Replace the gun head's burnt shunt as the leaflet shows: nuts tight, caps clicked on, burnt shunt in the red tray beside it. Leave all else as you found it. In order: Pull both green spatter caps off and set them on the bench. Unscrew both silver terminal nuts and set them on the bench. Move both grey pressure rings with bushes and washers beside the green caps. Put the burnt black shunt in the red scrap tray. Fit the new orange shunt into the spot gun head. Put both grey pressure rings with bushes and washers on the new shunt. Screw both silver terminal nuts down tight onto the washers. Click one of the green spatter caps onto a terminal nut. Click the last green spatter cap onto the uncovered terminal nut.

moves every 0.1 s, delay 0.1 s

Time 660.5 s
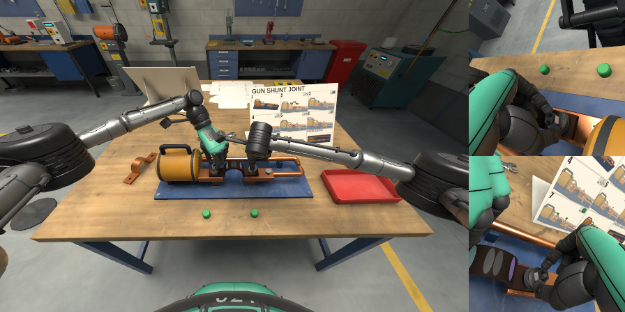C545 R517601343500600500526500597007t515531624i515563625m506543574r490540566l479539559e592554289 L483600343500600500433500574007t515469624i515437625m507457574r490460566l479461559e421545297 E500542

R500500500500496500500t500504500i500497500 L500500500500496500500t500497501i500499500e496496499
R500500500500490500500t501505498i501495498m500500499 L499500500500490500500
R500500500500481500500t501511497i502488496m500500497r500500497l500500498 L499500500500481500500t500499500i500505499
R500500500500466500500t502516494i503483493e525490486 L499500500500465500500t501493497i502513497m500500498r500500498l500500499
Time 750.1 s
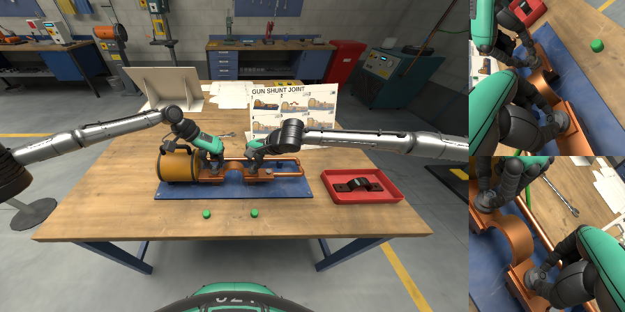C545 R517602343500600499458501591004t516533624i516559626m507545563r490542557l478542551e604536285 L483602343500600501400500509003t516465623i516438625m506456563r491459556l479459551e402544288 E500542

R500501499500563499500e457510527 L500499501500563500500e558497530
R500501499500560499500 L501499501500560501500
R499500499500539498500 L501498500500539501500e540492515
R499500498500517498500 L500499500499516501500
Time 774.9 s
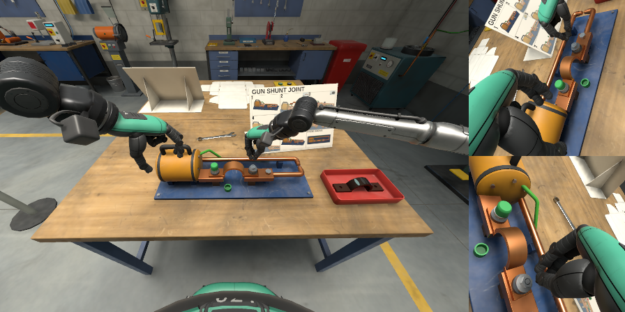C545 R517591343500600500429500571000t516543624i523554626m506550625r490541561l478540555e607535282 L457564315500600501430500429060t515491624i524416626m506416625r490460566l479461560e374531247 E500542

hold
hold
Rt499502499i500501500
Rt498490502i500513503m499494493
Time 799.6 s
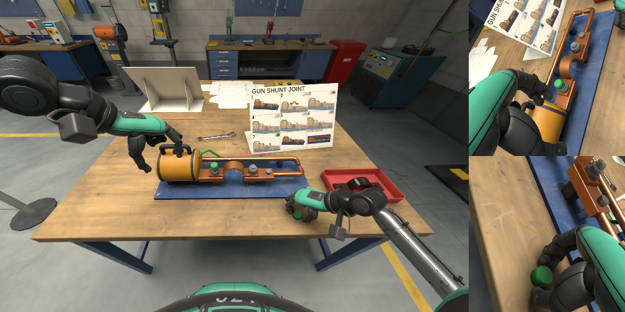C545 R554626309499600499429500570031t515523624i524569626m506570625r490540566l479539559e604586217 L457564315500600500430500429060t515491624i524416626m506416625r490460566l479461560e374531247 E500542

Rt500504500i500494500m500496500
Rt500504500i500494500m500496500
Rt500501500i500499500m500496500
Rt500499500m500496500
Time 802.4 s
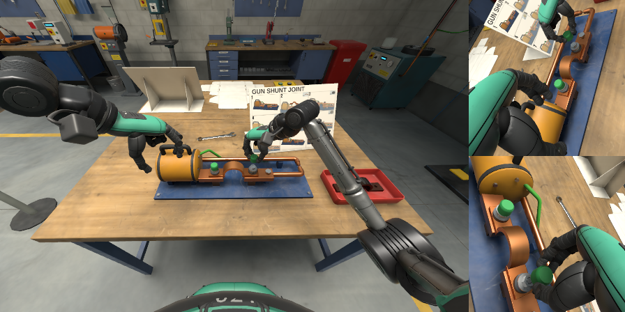C545 R517591343500600499429500570019t516529624i524562625m505562625r490543556l478541551e581586272 L457564315500600500430500429060t515491624i524416626m506416625r490460566l479461560e374531247 E500542

R500508500
R500515500
R500519500
R500518500t501520494
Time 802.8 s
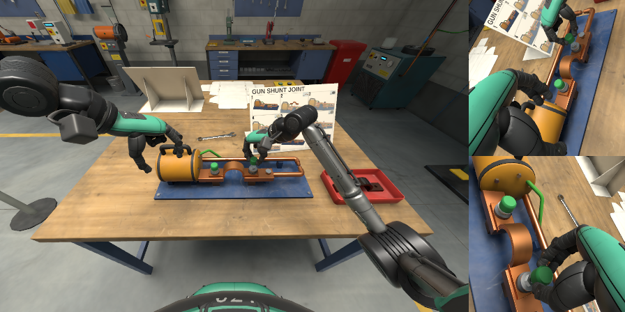C545 R517595343500600499429500570019t516529624i524562625m505562625r490543556l478541551e581587271 L457564315500600500430500429060t515491624i524416626m506416625r490460566l479461560e374531247 E500542

R500514500
R500509500
R500505500
hold
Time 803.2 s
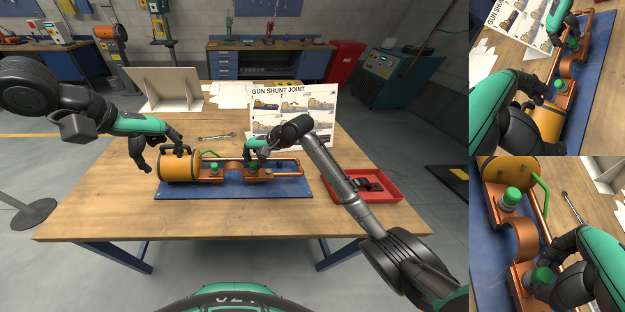C545 R517600343500600500429500570019t515528624i523562625m505562624r490543556l478541551e582588268 L457564315500600500430500429060t515491624i524416626m506416625r490460566l479461560e374531247 E500542

hold
hold
hold
R500499500
hold
hold
R500499500
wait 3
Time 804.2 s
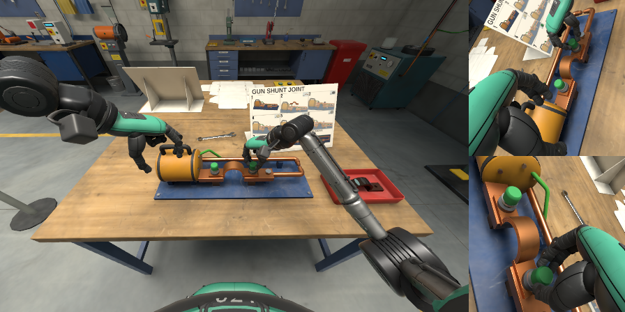C545 R517600343500600500429500570019t515528624i523562625m505562624r490543556l478541551e582589268 L457564315500600500430500429060t515491624i524416626m506416625r490460566l479461560e374531247 E500542

R500503499
R500507499t501520494m501492497
R500510500
R501510500t501522493i498488497m500491497
Rt501525491i498487496m499490496
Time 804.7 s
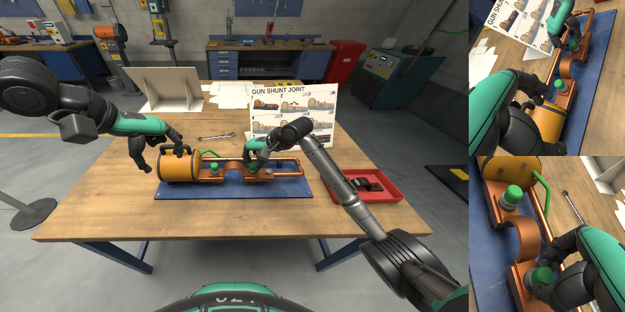C545 R517601343499600500429499570019t515528624i523562625m506562624r490543556l478541551e582589268 L457564315500600500430500429060t515491624i524416626m506416625r490460566l479461560e374531248 E500542

R501509499t502528490i498486495m499488495
Rt503529489i498485494
hold
R501508500
hold
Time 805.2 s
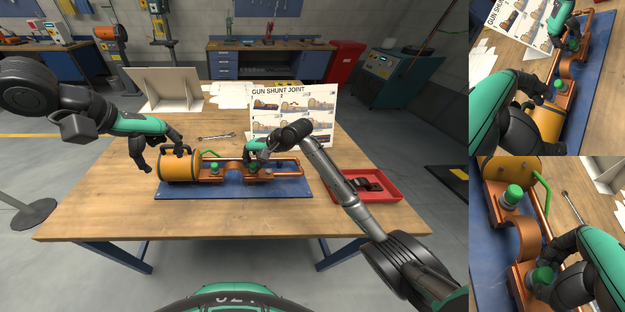C545 R517602343499600501429499570018t514529624i524561625m505562624r490543556l478541551e582589268 L457564315500600500430500429060t515491624i524416626m506416625r490460566l479461560e374531248 E500542

hold
L500499502
hold
L500500502
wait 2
R501505500
R501502500
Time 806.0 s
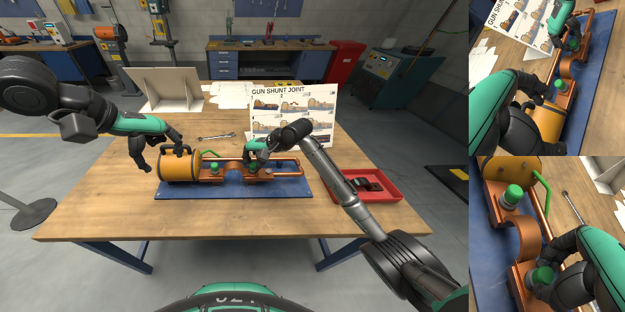C545 R516602343499600501429499570018t514529624i524561625m505562624r490543556l478541551e582589268 L457564316500600500430500429060t515491624i524416626m506416625r490460566l479461560e374531248 E500542

R501499500
R501497500
R501496500
Rt503525491i497487495m500489495
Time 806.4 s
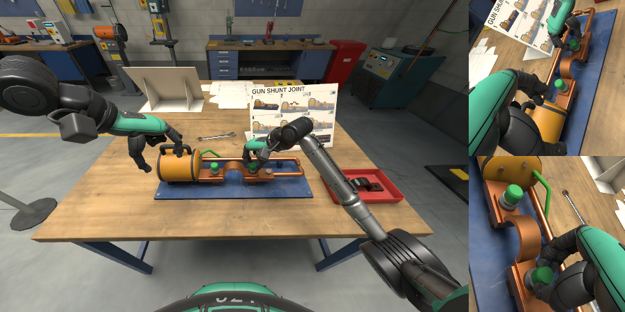C545 R517601343500600500429500570018t515529624i525561625m505562625r490543556l478541551e582589267 L457564316500600500430500429060t515491624i524416626m506416625r490460566l479461560e374531247 E500542

Rt503527490i497485495m500488495
Rt503528489m500487494
Ri497484494
hold
hold
L501500498
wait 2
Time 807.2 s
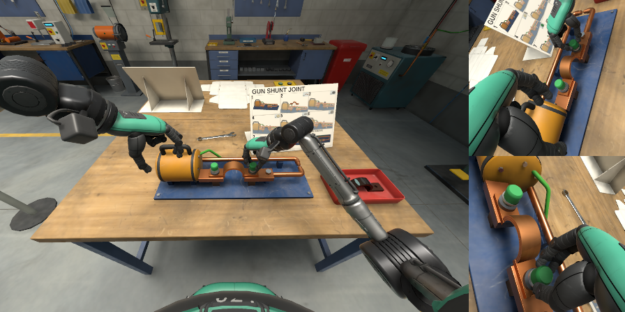C545 R517601343500600500429500570018t515529624i525561625m505562625r490543556l478541551e582589267 L457564315500600500430500429060t515491624i524416626m506416625r490460566l479461560e374531247 E500542

hold
Rt501515496i498492498m500493498
Rt500501500i500499500m500499500
Rt500499500i500501500m500501500
R500497499t500499499i500501499m500501499
R500488499t500499499i500502499m500502499
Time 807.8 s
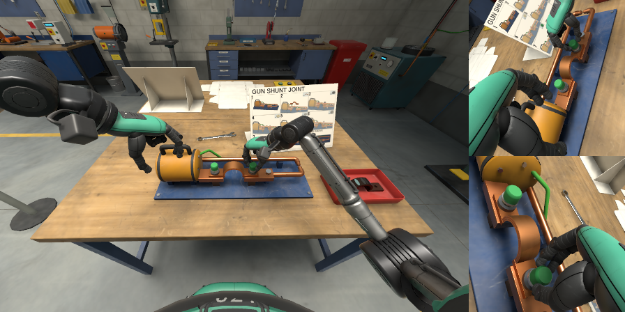C545 R517601343500600500429500570022t515527624i525563626m505564625r490543556l478541551e582589268 L457564315500600500430500429060t515491624i524416626m506416625r490460566l479461560e374531247 E500542

R500478499t500498500i500502500m500503500
R502469498t500493500i499510500m500509500r500500503l500499503
R504466495t500488500i499514500m500513500r500499504
R509464489t500484500i499517500m501517500r500498507l501498506e501493508
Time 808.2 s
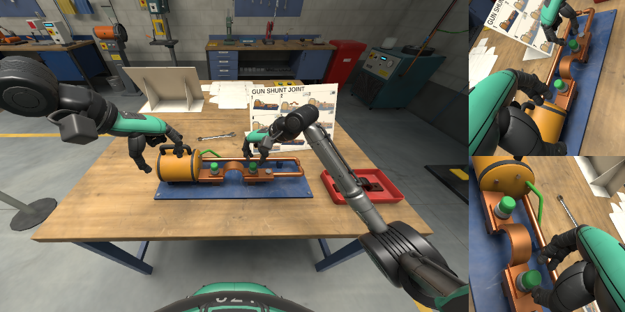C545 R517591342500600500429500570033t515523624i525570626m505571625r490542557l478541552e582587271 L457564315500600500430500429060t515491624i524416626m506416625r490460566l479461560e374531247 E500542

R515465483t500489500m501511500
R521469476r500500504l500500503
R527473471r500500502l500500502
R530476468r500500502l500500502e527493488
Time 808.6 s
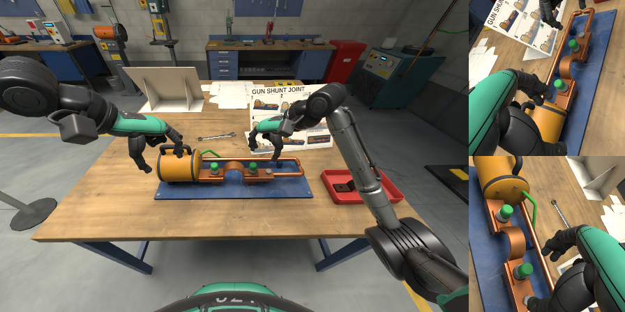C545 R524578335500600500429499570059t515510624i524584626m506584625r490541564l478540557e584584272 L457565315500600500430500429060t515491624i524416626m506416625r490460566l479461560e374531247 E500542

R531477467e541483485
R530478467r500499501e546477483
R529479468499500500500e545474480
R523483474r500500501e532481482
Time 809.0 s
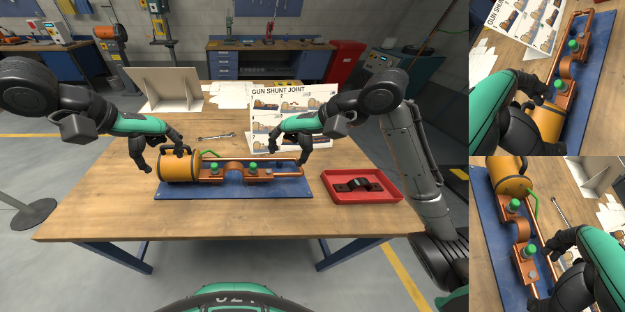C545 R536569322500600501429499570060t515509624i524584626m506584625r490540565l478539559e599579266 L457565315500600500430500429060t515491624i524416626m506416625r490460566l479461560e374531247 E500542

R517487481
R509494490
R503498496
hold
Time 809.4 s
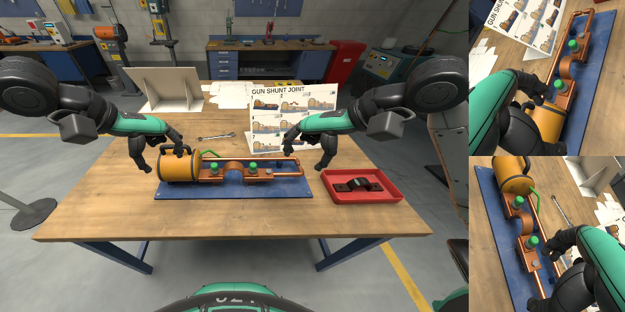C545 R542565315499600500429500570060t515509624i524584626m506584625r490540566l478539559e608574261 L457564315500600500430500429060t515491624i524416626m506416625r490460566l479461560e374531248 E500542

hold
hold
hold
hold
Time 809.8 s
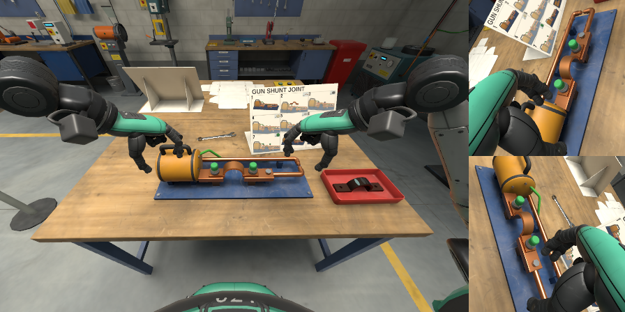C545 R542565315500600500429500570060t515509624i524584626m506584625r490540566l478539559e608573261 L457564315500600500430500429060t515491624i524416626m506416625r490460566l479461560e374531247 E500542

hold
hold
hold
hold
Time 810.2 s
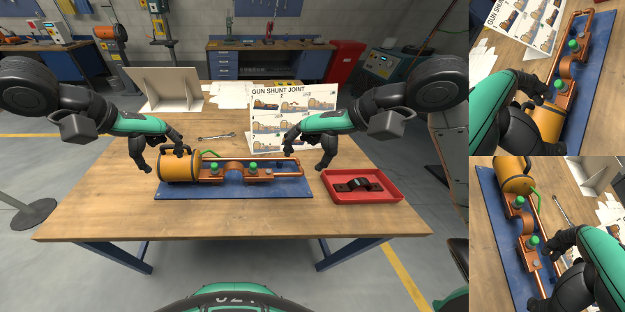C545 R542565315500600500429500570060t515509624i524584626m506584625r490540566l478539559e608573261 L457564315500600500430500429060t515491624i524416626m506416625r490460566l479461560e374531247 E500542

done
